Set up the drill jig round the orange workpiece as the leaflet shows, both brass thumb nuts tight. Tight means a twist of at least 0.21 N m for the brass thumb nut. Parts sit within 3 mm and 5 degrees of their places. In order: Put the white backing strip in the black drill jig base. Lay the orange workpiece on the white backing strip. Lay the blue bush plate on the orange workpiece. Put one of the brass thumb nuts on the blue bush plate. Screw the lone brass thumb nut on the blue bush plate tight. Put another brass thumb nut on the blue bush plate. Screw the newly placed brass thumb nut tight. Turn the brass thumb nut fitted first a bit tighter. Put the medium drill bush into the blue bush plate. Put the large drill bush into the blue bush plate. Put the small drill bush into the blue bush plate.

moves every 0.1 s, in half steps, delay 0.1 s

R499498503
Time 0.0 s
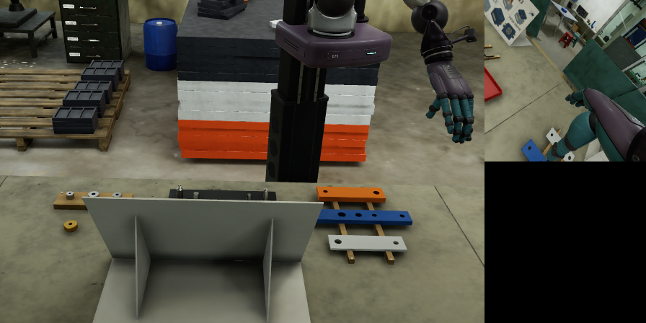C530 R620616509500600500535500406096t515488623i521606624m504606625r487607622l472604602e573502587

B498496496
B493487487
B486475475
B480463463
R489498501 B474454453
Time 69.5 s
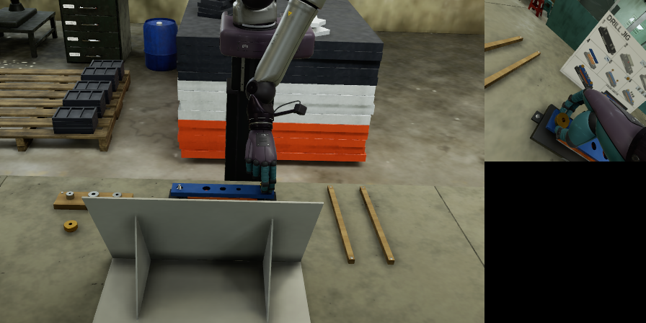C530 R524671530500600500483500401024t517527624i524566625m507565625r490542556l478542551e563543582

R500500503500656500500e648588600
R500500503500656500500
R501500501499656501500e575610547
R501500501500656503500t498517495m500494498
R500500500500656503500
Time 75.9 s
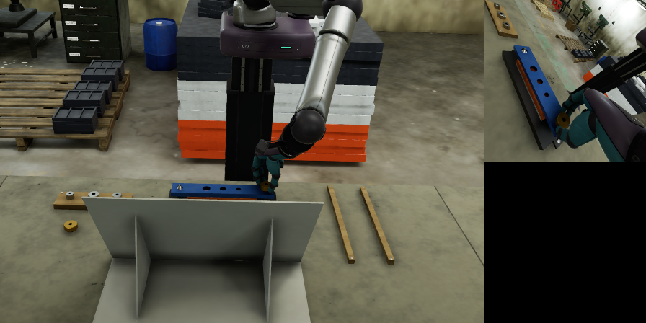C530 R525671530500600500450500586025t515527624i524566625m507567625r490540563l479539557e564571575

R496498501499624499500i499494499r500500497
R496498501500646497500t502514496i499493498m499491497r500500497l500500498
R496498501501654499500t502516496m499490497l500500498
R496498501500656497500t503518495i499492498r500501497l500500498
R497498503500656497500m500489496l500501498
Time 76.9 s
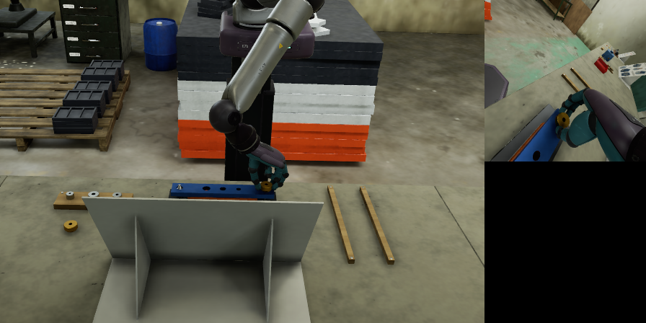C530 R525671530500600500600500506024t516527624i524566625m506566625r490541557l479540552e541555567

R497498503500656500500
R497498503500656500500t501518495m499490497r500502499l500501500e535440533
R498498504500656500500
R498498504499656501500e581466550
R498498504499656501500t500518495m500492497
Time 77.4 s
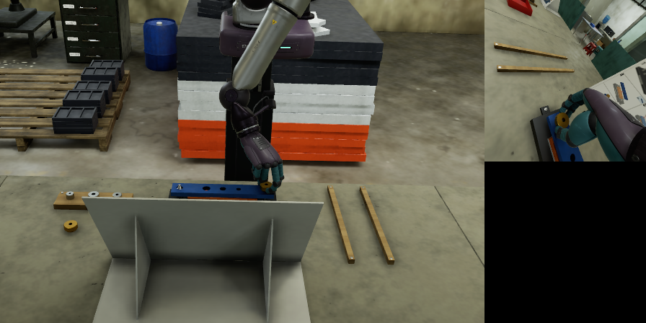C530 R525671530501600500549500413024t516527624i524566625m506565625r490543556l478542551e548543573

R498498504499656501500t499516495i498493498m500493497e629502574
R497500503500656500500t499515496i498494498
R497500503500656500500m500494497
R498500504500656500500t499513497i499495499m500495498e645586599
R500498503500656500500t499515496
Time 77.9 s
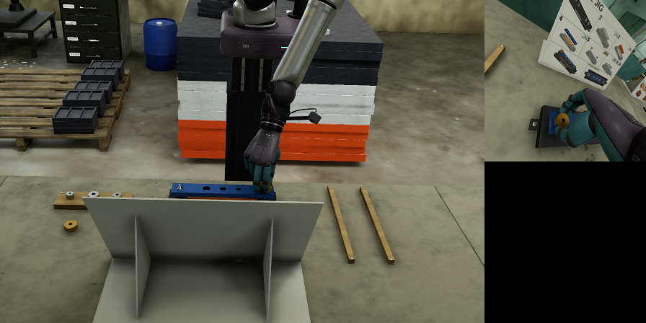C530 R524672530501600500443501418024t516526624i524565625m506564625r490543556l478542551e575548590

R501498501500656503500t499517495i499494499m500494498
R501498501500656503500t499519494i499493498m500493497
R501500501501656501500t500520494
R500500500501656501500t501519495m500492497
R497500500503652500500t502518495m500491497
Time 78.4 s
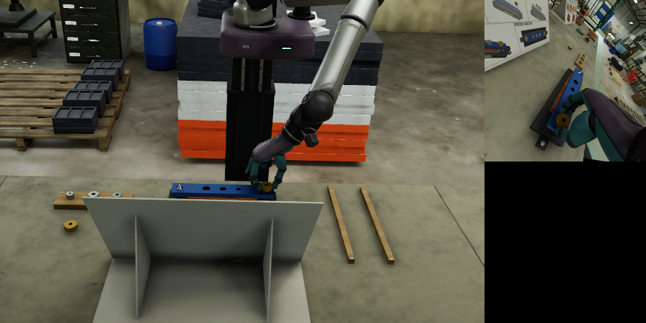C530 R525672530501600499401501517024t514527624i524566625m506566625r490543556l478542551e581568591

R497498500503630500500
R497498500503602500500
R497498500501564499500
Rt502515496m499491497
Rt502512497i499495499m499492498
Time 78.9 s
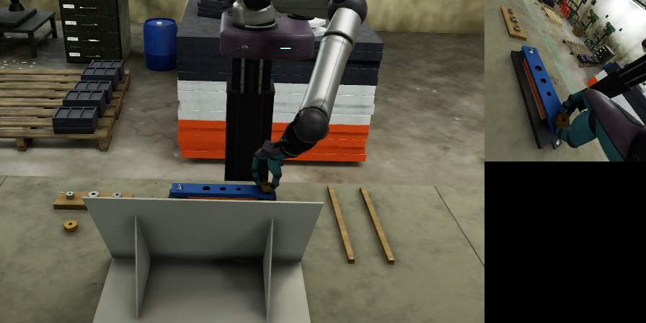C530 R525672530500600500442500582024t514527624i524566625m507566625r490543556l478542551e569572578

hold
R499498501500500500500
hold
hold
Rt501506499i499497500m500496499
Rt500501500i500500501m500499500
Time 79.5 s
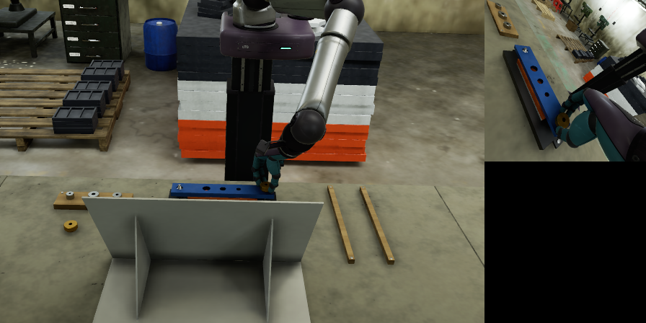C530 R525671530500600500444500583027t515526624i524568626m506567626r490543556l478542551e568573578

Rt500498500i500502500m500502500
Rt500496500i500504500m500504500
Rt500493500i500508499m500509499r500499502l500499501
Rm500508499r500497503l501498505
Ri500504499m500504499r500499505l500499503
Rt500499500r500499503l501499506
Ri499499500r500501505l501499504
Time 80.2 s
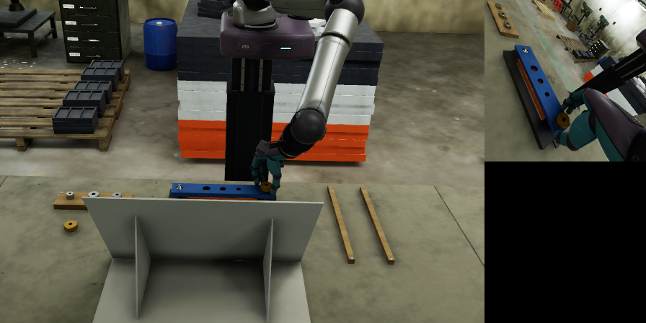C530 R525672529500600500444500583041t515519624i524575625m506575625r490541560l478540555e568572578

Rr500499505
Rr500499505l500500502
Rl500500501
Rl500500501
hold
R496496501
R492476500
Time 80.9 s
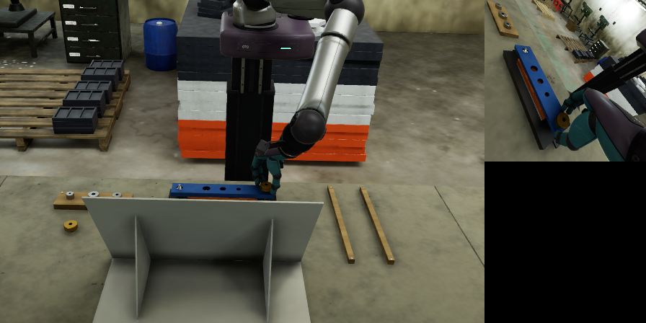C530 R525672529500600500444500583040t515519624i523574625m506575625r490540566l478539559e568572578

R480456497t500496500i500504500m500503500
R445450489
R407458481
R372474470
R356486466
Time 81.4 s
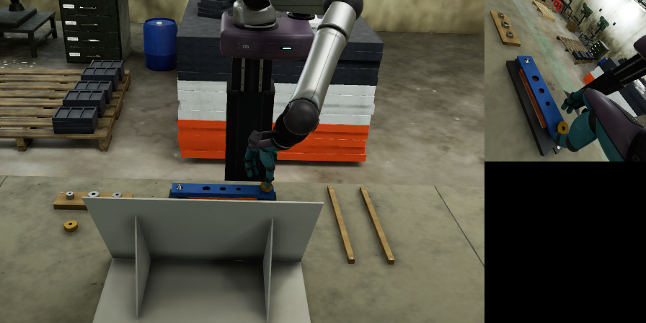C530 R515664527500600500444500583047t514516624i523578625m506578625r490540566l478539559e563568574

R349494464e408526447
R347498464e401530451
R347498464e395532457
R347500464500498500500e385532461
R348498466499486501500e390528466
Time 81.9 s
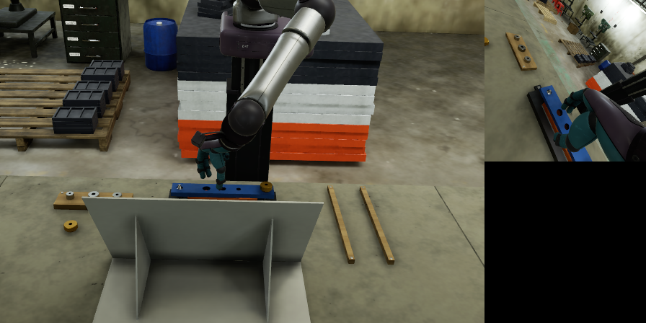C530 R485663519500600500444500583048t514515624i523578625m506578625r490540566l478539559e542573564

R352500467497470500500e406522477
R362500469497440500500e444510487
R369498470497412500500e473498492
R375498470499392501500
R376496469499384501500
